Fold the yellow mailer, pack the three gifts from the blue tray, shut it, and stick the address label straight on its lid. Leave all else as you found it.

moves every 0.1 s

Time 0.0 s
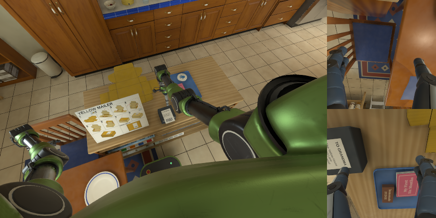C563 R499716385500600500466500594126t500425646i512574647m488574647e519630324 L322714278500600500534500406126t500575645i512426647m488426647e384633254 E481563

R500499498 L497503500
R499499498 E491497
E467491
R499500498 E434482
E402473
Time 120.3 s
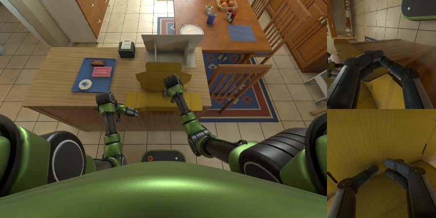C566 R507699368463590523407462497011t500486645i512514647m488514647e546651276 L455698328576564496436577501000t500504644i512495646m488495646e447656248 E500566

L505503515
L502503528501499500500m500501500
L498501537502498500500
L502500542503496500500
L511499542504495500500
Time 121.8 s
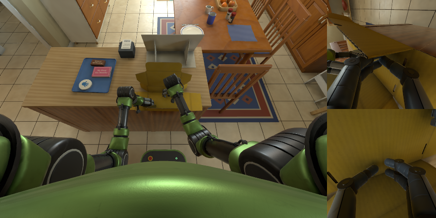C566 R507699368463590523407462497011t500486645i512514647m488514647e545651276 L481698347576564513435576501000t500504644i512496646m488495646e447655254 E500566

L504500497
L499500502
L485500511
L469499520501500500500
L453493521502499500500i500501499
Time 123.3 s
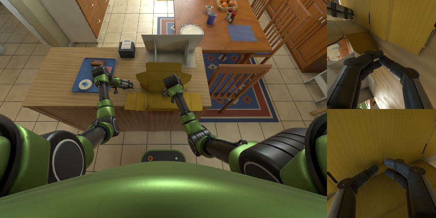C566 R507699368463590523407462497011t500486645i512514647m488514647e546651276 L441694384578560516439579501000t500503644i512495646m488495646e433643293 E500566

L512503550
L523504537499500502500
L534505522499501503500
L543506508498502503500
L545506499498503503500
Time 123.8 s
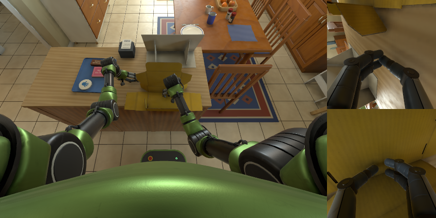C566 R507699367463590523407462497011t500486645i512514647m488514647e546651276 L452696398577562514437578501000t500503644i512495646m488495646e436634307 E500566

L540507490
L532507484499502502500
L520505486
hold
hold
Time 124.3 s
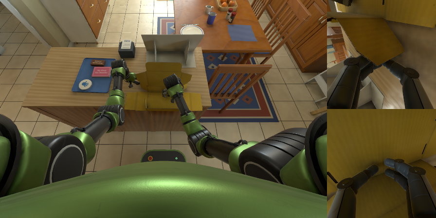C566 R507699368463590523407462497011t500486645i512514647m488514647e545651276 L464698394576564510435576501000t500503644i512495646m488495646e441638303 E500566

hold
L496501493
L489502485
L482502476503496500500
Rt500468505 L478502470506493499500
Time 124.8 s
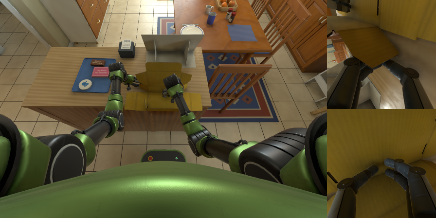C566 R507699367463590523407462497011t500486645i512514647m488514647e545651276 L459699388576564514435576501000t500503644i512495646m488495646e440641298 E500566

L481501463506493499500
L487500459
L500500457501499500500
L511500458
L524500463
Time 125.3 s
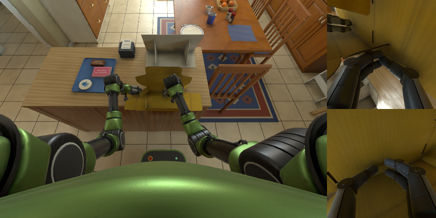C566 R507699368463590523407462497011t500485645i512514647m488514647e546651276 L458699371575563520435576501000t500503644i512495646m488495646e441651277 E500566

L533499469
L537498480
L537497489
L536498497
L534498504
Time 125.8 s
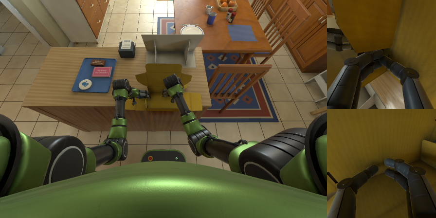C566 R507699368463590523407462497011t500485645i512514647m488514647e546651276 L473698364575563520435576501000t500504644i512495646m488496646e445654267 E500566

L532499511m500501500
L529500516
L520500514
L511501508
L504500503
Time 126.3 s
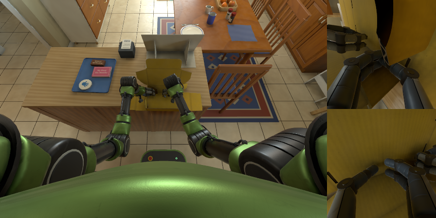C566 R507699368463590523407462497011t500485645i512514647m488514647e545651276 L481698369575563520435576502000t500504644i512495646m488496646e447653272 E500566

L499500499
L485500491
L469500483
L461496484499501499500
L462493489498501498500
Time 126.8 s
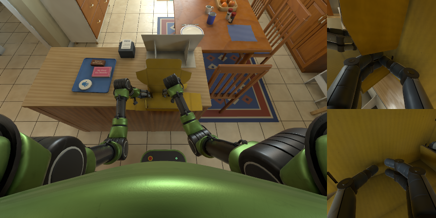C566 R507699368463590523407462497011t500485645i512514647m488514647e545651276 L471697364576563519436577501000t500504644i512495646m488496646e446654268 E500566

L464490495498502497500
L467490497498502498500
L477493499
L489496500
hold
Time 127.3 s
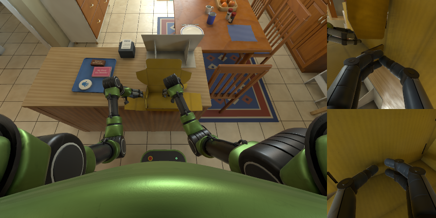C566 R507699368463590523407462497011t500485645i512514647m488514647e546651276 L461694363578561516438578501000t500504644i512495646m488496646e443653269 E500566

L501500500
L501500500500500500500
L501500503500501499500
L500500520498503498500
L500500539496505497500
L499499553495506497500
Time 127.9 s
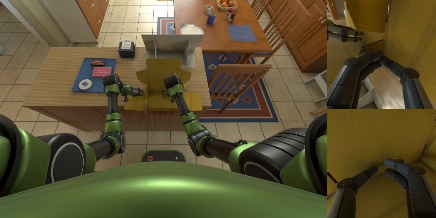C566 R507699368463590523407462497012t500485645i512514647m488514647e545651276 L461694369579560513440580501000t500504644i512495646m488496646e442651277 E500566

L501499556495506497500
L510498550496506497500
L522497540496505497500
L534497522
L540497505
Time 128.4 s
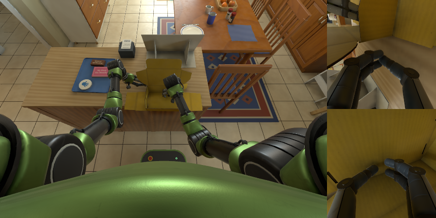C566 R507699367463590523407462497011t500485645i512514647m488514647e546651276 L466693388583556502444583501000t500504644i512495646m488496646e440639301 E500566

L531498489
L517499481
L506499484
L502500492
L500500500
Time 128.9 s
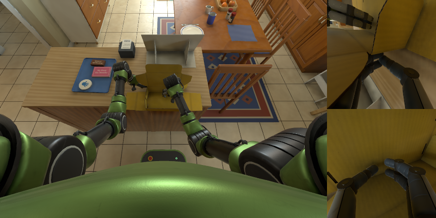C566 R507699368463590523407462497012t500485645i512514647m488514647e546651276 L474692383583556502444583501000t500504644i512495646m488496646e443643296 E500566

L497500506
L485501512
L471501514
L460501502501499500500
L457500484502497500500
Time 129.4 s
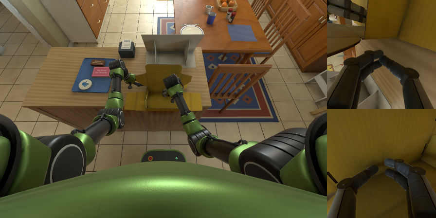C566 R507699368463590523407462497011t500485645i512514647m488514647e545651276 L465692386583556502444583501000t500504644i512495646m488496646e440640300 E500566

L467499461504495500500
L481497446505493500500
L492496437505492500500
L496496434505492500500
L498496434505493500500
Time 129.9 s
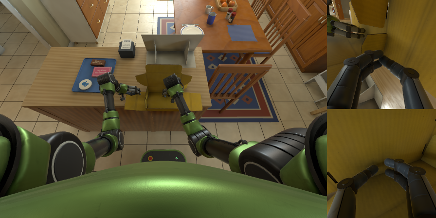C566 R507699368463590523407462497011t500485645i512514647m488514647e546651276 L456691365582556515444583501000t500504644i512495646m488496646e441652273 E500566

L500496434504494500500
L505496435503496499500
L512496437502497499500
L520496441
L528496449
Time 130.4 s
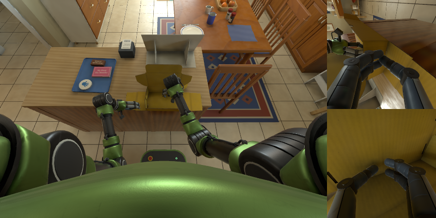C566 R507699368463590523407462497012t500485645i512514647m488514647e546651276 L459690337580555523444583501000t500504644i512495646m488496646e448655242 E500566

L538498468
L543499488
L535500508
L522500519
L510500518
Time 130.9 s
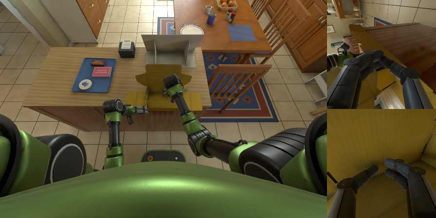C566 R507699368463590523407462497012t500485645i512514647m488514647e545651276 L473689332581554523444583501000t500504644i512495646m488496646e448654234 E500566

hold
L501501501
L499501495
L495500489
L492500486
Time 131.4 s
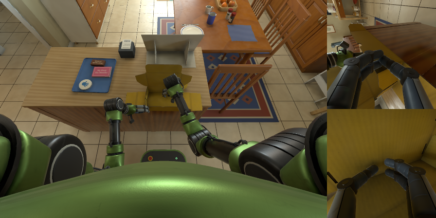C566 R507699368463590523407462497011t500485645i512514647m488514647e545651276 L473689332581554523444583501000t500504644i512495646m488496646e448655235 E500566

L493500488
hold
hold
hold
hold
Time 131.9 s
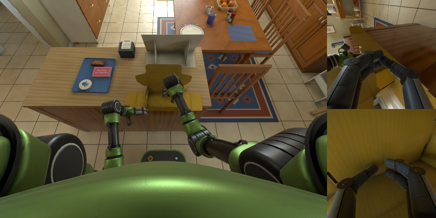C566 R507699368463590523407462497012t500485645i512514647m488514647e545651276 L471689329581554523444583501000t500504644i512495646m488496646e449654232 E500566

L480510496500497494500
L459519492501494487500
L444527490502492483500
L441529493503491481500
L442531500503491481500
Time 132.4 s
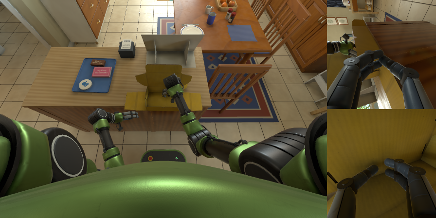C566 R507699368463590523407462497012t500485645i512514647m488514647e545651276 L452698326588535532463593499000t500504644i512495646m488496646e454654234 E500566

L443533507502490481500
L444533515502490481500
L445530521502491482500
L447523530502491482500
L454517535502491483500
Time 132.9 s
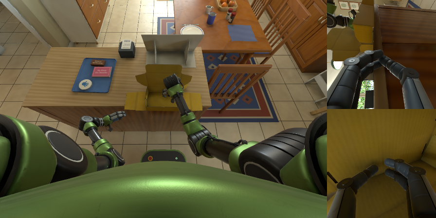C566 R507699368463590523407462497012t500485645i512514647m488514647e546651276 L428709334589507545492600500000t500504644i512495646m488496646e441655253 E500566

L480510528501494488500
L509504517
L530501508
L535500505
L525500503
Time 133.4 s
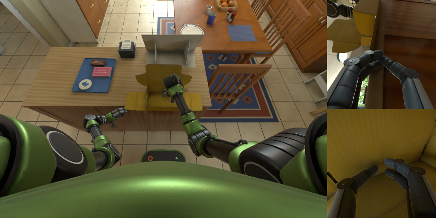C566 R507699368463590523407462497012t500485645i512514647m488514647e546651276 L432711341587500549500600501000t500504644i512495646m488496646e436654259 E500566

Rt500469505
L504500501
hold
hold
L502485501t500501500i500499500m500499500
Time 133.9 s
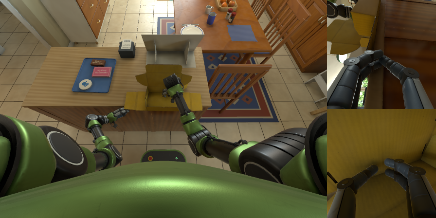C566 R507699368463590523407462497012t500485645i512514647m488514647e546651276 L434711341587500549500600500000t500504644i512495646m488496646e438655258 E500566

Rt500470505 L503471501t500512502i500489502m500488501
L506462502t500521501i500484500m500482500
L510461503t500524500i500479500m500477500
L517463504t500518500i500482500m500480500
L524465506m500482500
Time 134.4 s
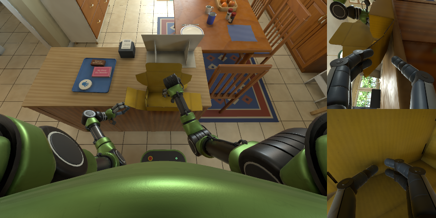C566 R507699368463590523407462497012t500485645i512514647m488514647e546651276 L438695342587501549499600500040t500530646i512475646m488471647e443655252 E500566

L531469510t500504500i500491501m500493500
L536474514i500493500m500499500
L540480518i500494500m500503500
L542486520i500495500
L540491521
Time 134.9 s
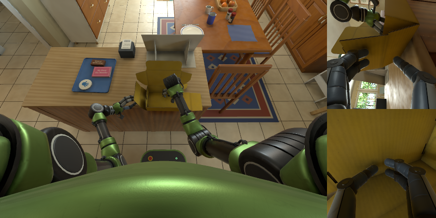C566 R507699368463590523407462497012t500485645i512514647m488514647e546651276 L454685349587500549500600500047t500532646i512467646m488469647e447656248 E500566

L537493520500499500500
L533495516i500499501
L529496512500499501500i500500501
L522497506500500508500i500502501
L516497503500501516500
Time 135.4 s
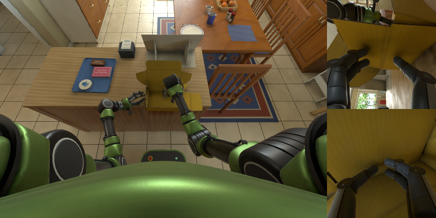C566 R507699368463590523407462497012t500485645i512514647m488514647e546651276 L466683355587504549495600500048t500532646i512466647m488469647e447656247 E500566

Rt500471505 L512497500500501522500i500503500
L511498500500501524500
L511498499500501524500i500504499
L511499500500501524500
L510500500500500524500
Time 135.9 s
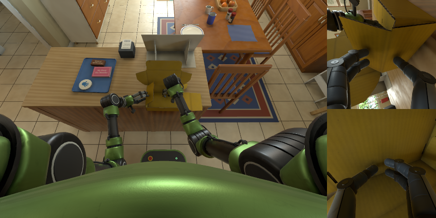C566 R507699368463590523407462497012t500485645i512514647m488514647e546651276 L470683355581534548461592500046t500532646i512468646m488469647e447655244 E500566

L510502500500500524500i500503500
L509504500501500525500
L509506500500501525500
L509509500500500525500
L508512500500500524500
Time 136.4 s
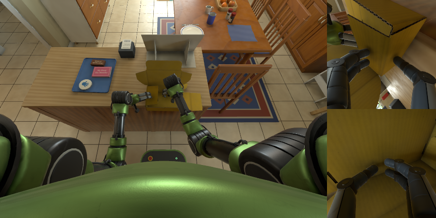C566 R507699368463590523407462497012t500485645i512514647m488514647e546651276 L473685354563561548431572501046t500532646i512469646m488469647e446655243 E500566

L507518500501500522500
L506522500500500519500
L505519500500500513500
hold
hold
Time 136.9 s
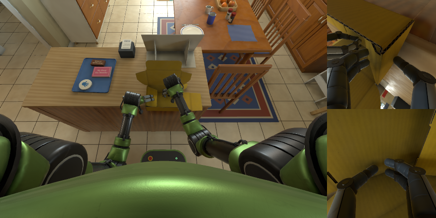C566 R507699368463590523407462497012t500485645i512514647m488514647e545651276 L474692354549572549417556501046t500532646i512468647m488469647e445655244 E500566

hold
Li500503500
hold
hold
Rt500472505
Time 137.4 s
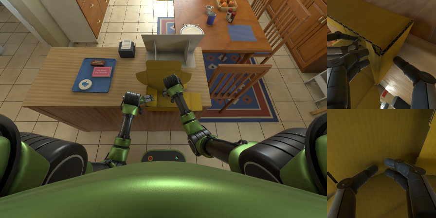C566 R507699368463590523407462497012t500485645i512514647m488514647e545651276 L474692354549572549417556501046t500532646i512468647m488469647e445655244 E500566

L501502501499500501500t500498500i500502500m500502500
L501503501500500507500t500495500i500501500m500505500
L503504501500500514500t500498500
L504505501500500520500t500501500i500501500m500505500
L505506501500500523500t500493498i500505499m500504499
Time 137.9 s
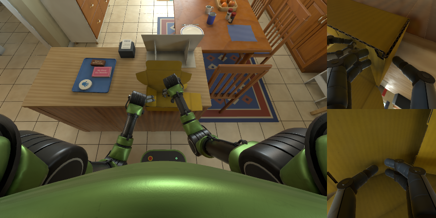C566 R507699368463590523407462497012t500485645i512514647m488514647e545651276 L474693354537579549409541501043t500530646i512468647m488473647e446656246 E500566

L504510501500501520500t500483495i500513497m500512497
L502516501t500474490i500520495m500518494
L501517501500503506500t500476491i500518496m500517495
L501517500499505503500t500477491i500514496m500515495
L503515499499506503500i500510497
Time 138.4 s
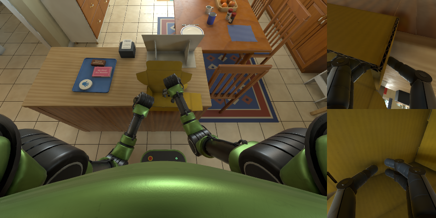C565 R508699368463590523407463497012t500484645i512514647m488514647e546651277 L474696355525583549404526505018t500517641i512482643m488484643e447656248 E500566

Rt500473505 L502515499498505503500t500482494
L501515500498505502500
Rt500473505 L500514500498505500500
L499514500497506498500
L497512500497507497500
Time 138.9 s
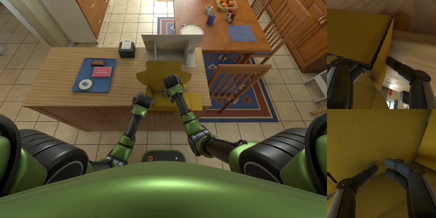C565 R507699369463590523407462497012t500485645i512514647m488514647e546651277 L473696356528584547404526512017t500515640i512479644m488482644e446656247 E500566

L496511499497506498500
Rt500474505 L496510499
L497509499
L497508499
L498507499
L498506499
Rt500472505 L498505499
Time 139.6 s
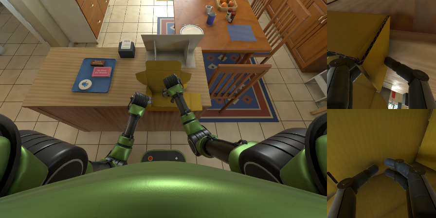C566 R507699368462590523408462497011t500486645i512514647m488514647e545651276 L471696355532583545405528515017t500512640i512476645m488480645e445656246 E500566

hold
L499505499
hold
hold
L498503499
L498502499
